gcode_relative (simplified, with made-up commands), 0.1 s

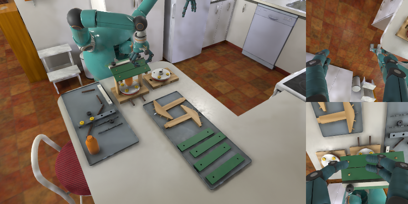R 465 -165 265, -1 2 -100, -38 -92 -1, 36, tips 0 -27 129, 12 26 131, -12 26 130. L 336 518 340, 0 0 -100, 0 -100 0, 126, tips 0 75 145, 12 -74 147, -12 -74 147. Base. Camera 1116 -854 874, -46 56 -69, 77 64 0

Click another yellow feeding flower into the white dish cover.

T1 G91 G1 X-0.4 Y-28.2 Z2.6 A-0.2 B0.0 C-5.0 S36.3
